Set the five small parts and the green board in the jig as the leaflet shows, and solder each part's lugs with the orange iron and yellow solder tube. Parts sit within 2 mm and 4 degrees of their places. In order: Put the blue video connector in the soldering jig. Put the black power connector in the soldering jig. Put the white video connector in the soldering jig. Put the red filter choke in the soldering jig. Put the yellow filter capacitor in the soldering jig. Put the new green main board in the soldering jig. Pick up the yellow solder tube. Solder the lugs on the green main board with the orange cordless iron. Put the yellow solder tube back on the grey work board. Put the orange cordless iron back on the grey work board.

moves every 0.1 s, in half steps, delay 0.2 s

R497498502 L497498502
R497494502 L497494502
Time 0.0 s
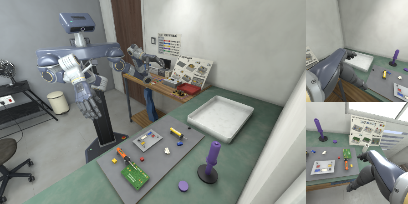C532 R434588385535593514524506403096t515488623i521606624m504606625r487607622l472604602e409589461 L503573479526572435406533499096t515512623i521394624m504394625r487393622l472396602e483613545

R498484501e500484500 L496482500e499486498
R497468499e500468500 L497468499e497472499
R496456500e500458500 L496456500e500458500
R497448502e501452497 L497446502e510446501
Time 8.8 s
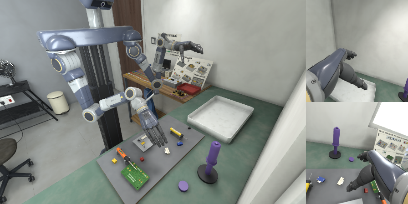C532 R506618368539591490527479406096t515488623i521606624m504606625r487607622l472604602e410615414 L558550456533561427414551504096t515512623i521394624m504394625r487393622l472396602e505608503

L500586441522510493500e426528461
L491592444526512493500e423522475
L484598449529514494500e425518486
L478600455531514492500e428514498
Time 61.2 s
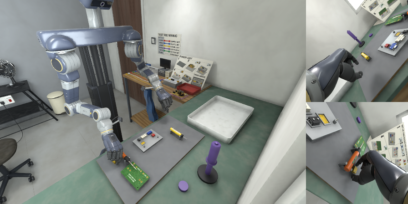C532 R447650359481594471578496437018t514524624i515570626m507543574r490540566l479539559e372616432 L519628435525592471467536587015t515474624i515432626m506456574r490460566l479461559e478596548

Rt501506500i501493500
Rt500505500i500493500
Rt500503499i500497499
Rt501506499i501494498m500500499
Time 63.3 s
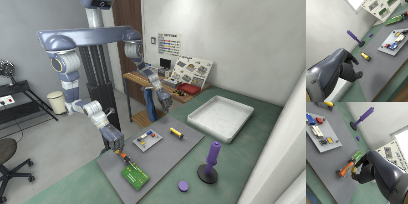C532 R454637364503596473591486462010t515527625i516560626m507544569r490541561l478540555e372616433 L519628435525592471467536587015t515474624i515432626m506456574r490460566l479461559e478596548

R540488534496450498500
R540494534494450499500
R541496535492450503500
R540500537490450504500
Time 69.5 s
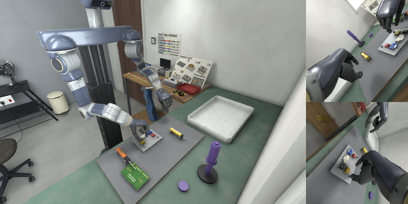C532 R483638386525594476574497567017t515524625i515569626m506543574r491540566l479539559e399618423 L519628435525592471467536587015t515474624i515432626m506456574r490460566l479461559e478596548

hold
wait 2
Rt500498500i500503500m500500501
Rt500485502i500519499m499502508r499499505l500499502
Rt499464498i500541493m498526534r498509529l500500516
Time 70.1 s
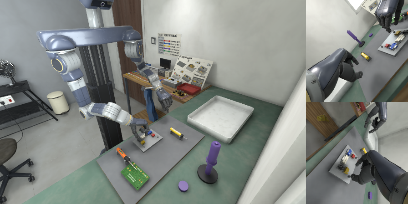C532 R483637386525594476574497567017t515524625i515569626m506543574r491540566l479539559e399618423 L519628435525592471467536587015t515474624i515432626m506456574r490460566l479461559e478596548

Rt499451488i503547487m497565539r495543547l497519540
Rt499457483i504537485m499580523r496581536l492561539
Rt499472484m500560503r499581511l490581512
Rt501487490i504512492m501528494l493565488
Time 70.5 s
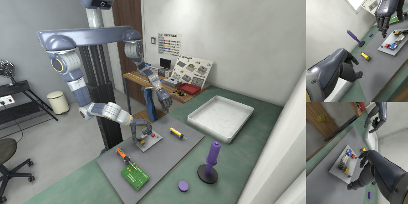C532 R483637386525594476574497567096t514484621i517613618m504582615r488560606l478544589e399618423 L519628435525592471467536587015t515474624i515432626m506456574r490460566l479461559e478596548

Rm500511495r502519491l498533480
Rt501498497m500506497r501506496l500511489
R498496497500504500500t500505505i500496504m500497504r500496504l502499501
R496494490502508496500t500509507m500496504r500496504l501497503
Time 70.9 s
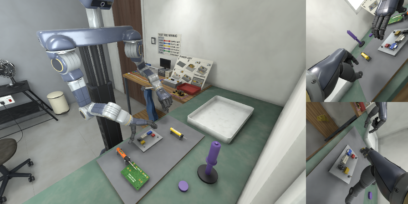C532 R483637386525594476574497567096t515464607i521629608m504628609r488629606l469622587e399618423 L519628435525592471467536587015t515474624i515432626m506456574r490460566l479461559e478596548

R493492478505516492500t500507506m500495504r500495504l501497503
R490490466508528490500i500494504m500495504r500495504l501498502
R488490458512538490500i500495504
R486490447516544488500
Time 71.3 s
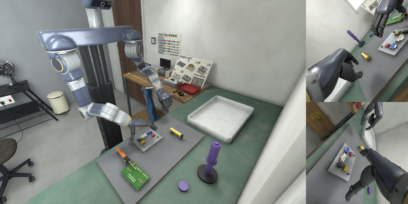C532 R482636383526594476580493560096t515471613i521624612m504625613r488625610l471620589e399618423 L519628435525592471467536587015t515474624i515432626m506456574r490460566l479461559e478596548

R487492442517548489500t500501500l500499502
R489496441518550491500t500499499m500499500l500498502
R488500439518550491500t500502501i500498501m500498501
R486500440516550492500t500500501i500499500m499500500
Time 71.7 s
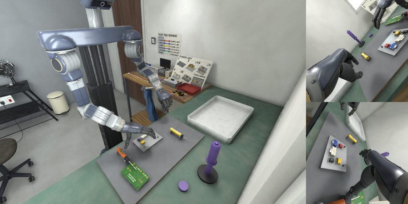C532 R480634371526594479594480528096t515472614i521620616m504621616r488621613l471619591e396618424 L519628435525592471467536587015t515474624i515432626m506456574r490460566l479461559e478596548

R487502442516550495500i500498501m500499501e511500503
R489502441517550497500t500501501
R490504443516550499500t500500499i500501500m501500500
R489508441517552501500t500501500i500502499m500501500l501500501
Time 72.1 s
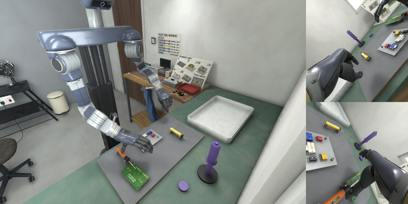C532 R477635358523596483596474487096t515473615i521618616m504620617r488621613l471617592e396618425 L519628435525592471467536587015t515474624i515432626m506456574r490460566l479461559e478597548

R489512445518550505500
R490516447518546510500
R493518455516540514500l500501500
R494520464513532513500
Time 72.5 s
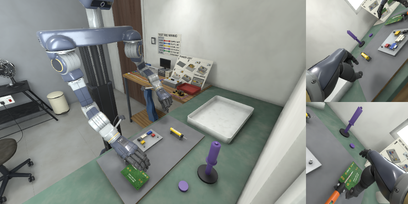C532 R475637345515598489584482449096t515474615i521620616m504621617r488621613l472617593e403618423 L519628435525592471467536587015t515474624i515432626m506456574r490460566l479461559e478597548

R495518477509522511500
R497514488505512508500
R498508494503504505500
hold
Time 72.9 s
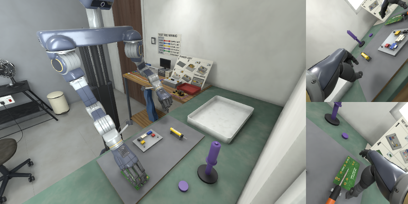C532 R474642338504600497572494431096t515474615i521620615m504621617r488621613l472616593e412615419 L519628435525592471467536587015t515474624i515432626m506456574r490460566l479461559e478597548

hold
hold
R498504501
R497512502
R497522502
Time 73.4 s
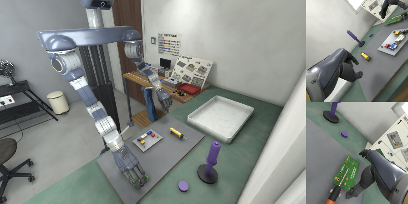C532 R474643338503600498572496431096t515474615i521620615m504621617r488621613l472616593e413615419 L519628435525592471467536587015t515474624i515432626m506456574r490460566l479461559e478597548

R498528501
R498530501
R497526499
R498518501500500500500
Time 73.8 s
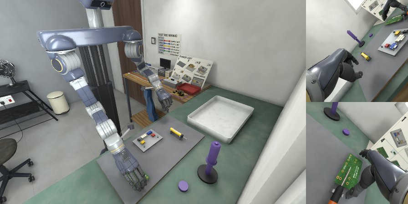C532 R474648338503600498572496431096t515474615i521620615m504621617r488621613l472616593e412615419 L519628435525592471467536587015t515474624i515432626m506456574r490460566l479461559e478597548

R498510501
R498506501
hold
hold
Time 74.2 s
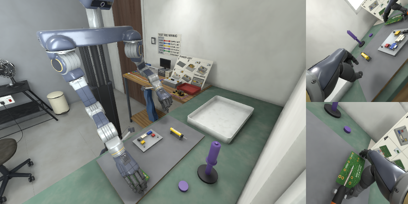C532 R474652338503600498572497431096t515474615i521620615m504621617r488621613l472616593e411616420 L519628435525592471467536587015t515474624i515432626m506456574r490460566l479461559e478597548

Rt500503502i500495503m500495503r500495503l500496504
Rt500505503i500495504m500494504r500494504l500495504
Ri500495504m500494504l500495504
Rt500503502i500495503m500494503r500495503l500493505
Rt500502501i500493504m500494503r500495503l499492505
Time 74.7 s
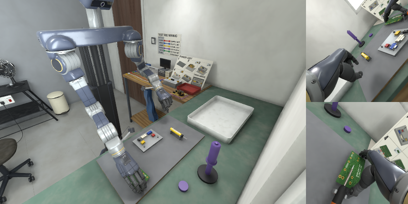C532 R474652338503600498572496431096t515476616i521617618m504617619r488618615l472612597e411616420 L519628435525592471467536587015t515474624i515432626m506456574r490460566l479461559e478597548

Rt500502501i500495502m500495503r500495503
Rt500499499i500499501m500495503r500496503
Rm500494502r500495503l500501500
Rm500494502r499500500
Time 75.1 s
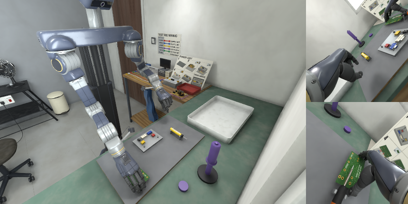C532 R474652338503600498572496431096t515478618i521612621m504611623r488612619l472602603e411616420 L519628435525592471467536587015t515474624i515432626m506456574r490460566l479461559e478597548

Rm500493502r500501499
Rm500493501l500496502
R497502502501500502500t500502501i500494502m500498500r500499500l500501500
Rt500506503i500492503m500497500l500501499
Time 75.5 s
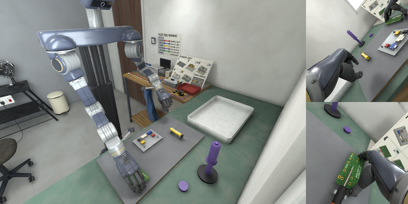C532 R474652338503600497572496431096t515477617i521613621m504610624r487611620l472602604e411616420 L519628435525592471467536587015t515474624i515432626m506456574r490460566l479461559e478597548

Rt500510504i500491503m500495501
Rt500510504m500494501
Ri500491503r500498501
Rt499507502
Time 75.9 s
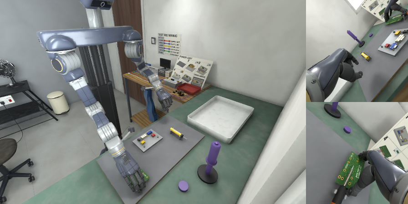C532 R474652338503600497572496431096t516479618i521611622m504610624r487611620l473599605e410616420 L519628435525592471467536587015t515474624i515432626m506456574r490460566l479461559e478597548

Ri500490504r500497501
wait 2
R498500501t498506502i500489504m500493502
R497498499
R499496498
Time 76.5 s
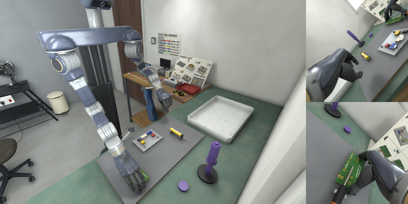C532 R474651338503600497572496431096t516480619i521612621m504610624r487611620l473599605e411616420 L519628435525592471467536587015t515474624i515432626m506456574r490460566l479461559e478597548

R496494498
R494494494t497506501r501497501
R493496488
R487496482
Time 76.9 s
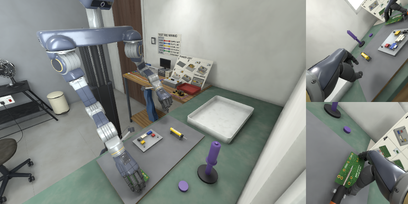C532 R473651338502600498572497431096t516479619i521611622m504609625r487610620l473599605e411616419 L519628435525592471467536587015t515474624i515432626m506456574r490460566l479461559e478597548

R482496478
R480496480
R478496481
R482492483
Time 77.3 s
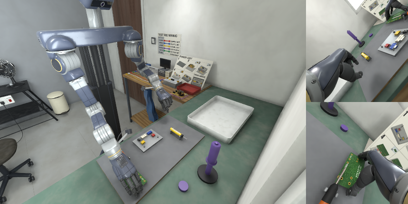C532 R471650334502600498572497431096t515479618i521610622m504609625r488610620l473599605e412615418 L519628435525592471467536587015t515474624i515432626m506456574r490460566l479461559e478597548

R487486487
R491480494
R494478499t499506502i500492503r499497501
hold
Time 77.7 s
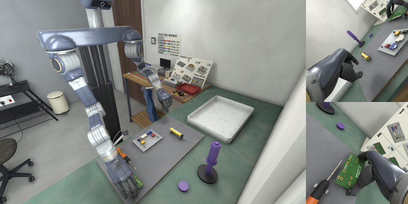C532 R468648330502600498572497431096t515479618i521610622m504609625r488610620l473599605e413615416 L519628435525592471467536587015t515474624i515432626m506456574r490460566l479461559e478597548

R498496501
hold
hold
hold
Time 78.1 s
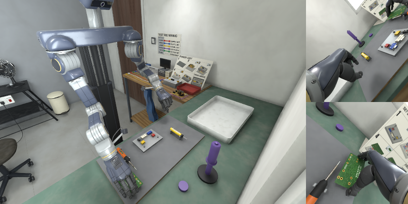C532 R467646330502600498572497431096t515479618i521610623m504609625r487610620l473599605e413614415 L519628435525592471467536587015t515474624i515432626m506456574r490460566l479461559e478597548

R498498501
hold
hold
Rt498505502i499493502m501494501r501497501
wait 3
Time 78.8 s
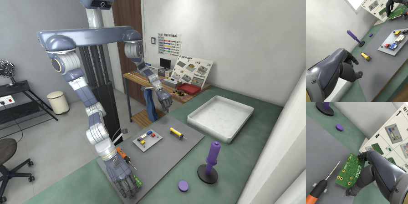C532 R467646330502600498572497431096t515479618i521610623m504609625r487610620l473599605e413614415 L519628435525592471467536587015t515474624i515432626m506456574r490460566l479461559e478597548

hold
hold
R498494501
R498486501
R500476504500496500500
